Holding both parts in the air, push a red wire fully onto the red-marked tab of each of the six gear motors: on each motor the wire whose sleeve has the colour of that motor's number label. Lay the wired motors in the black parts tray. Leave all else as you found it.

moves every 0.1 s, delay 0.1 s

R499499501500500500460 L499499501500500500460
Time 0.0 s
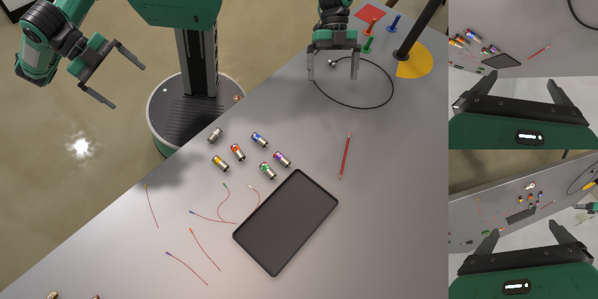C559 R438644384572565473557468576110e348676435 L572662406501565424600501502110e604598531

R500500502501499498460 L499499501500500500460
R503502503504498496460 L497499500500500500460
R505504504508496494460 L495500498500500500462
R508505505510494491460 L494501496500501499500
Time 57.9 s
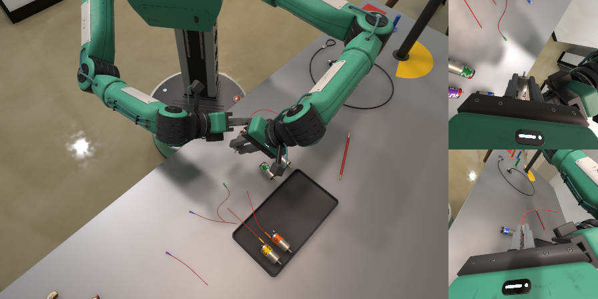C559 R511668376583542536555429455004e402671419 L503675360436574519429433521024e593638426

hold
R498498500500500499500
R496498498500499499500
R495500496
R495500495499499499500
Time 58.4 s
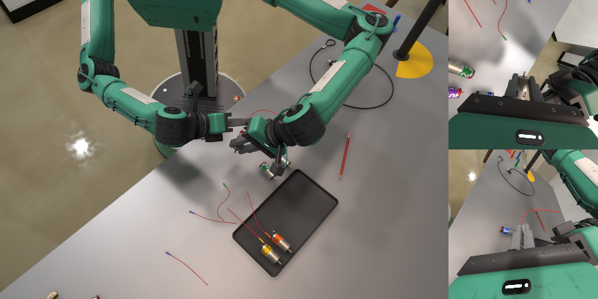C559 R511668375584541537554429455004e402671419 L503675360436574519429433521024e593638426

R496499495
R497499496
R497500498
R497500498
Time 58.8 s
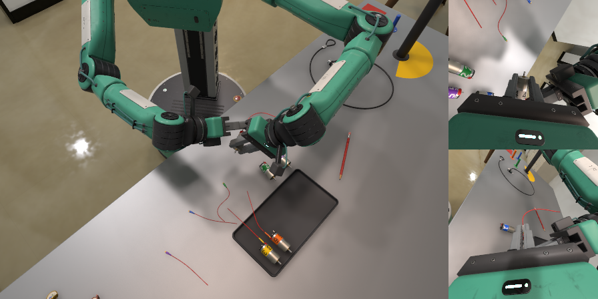C559 R509669373584540537554428457004e403670419 L503675360436574519429433521024e593638426

hold
hold
R497500497 L500498503
R495500494499502501500
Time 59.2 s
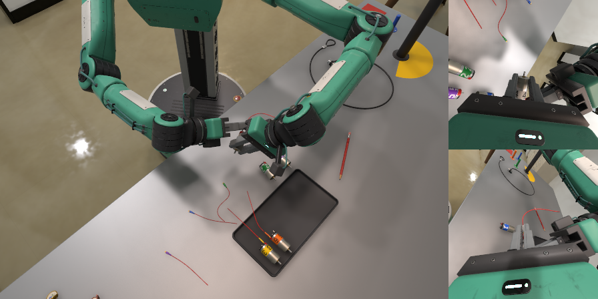C559 R509669372583540538554428457004e403670419 L503676359436574519429433521024e593638426

R494501492
R494501491498503501500
R494501491
R493501491498503501500
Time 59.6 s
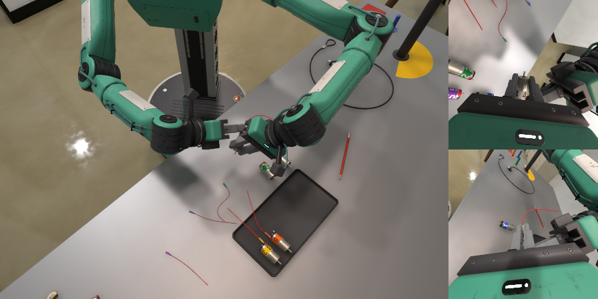C559 R508669371583541537554428457004e403669419 L503675359435574518429433521024e593638426

R493502491
R493502491 L500498506
R493502491
R493502492499503502500
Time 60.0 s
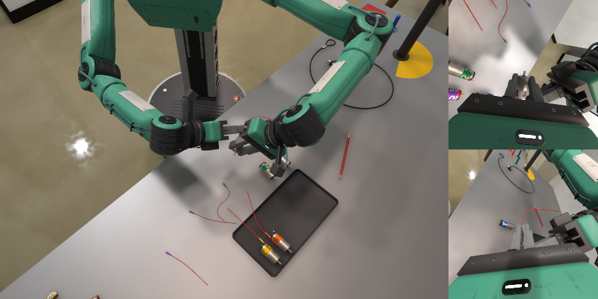C559 R508669370584541537554428457004e404669419 L503676358435574518429433520024e593638425

hold
hold
R496501497499502501500
R497500500499501500500e497497499
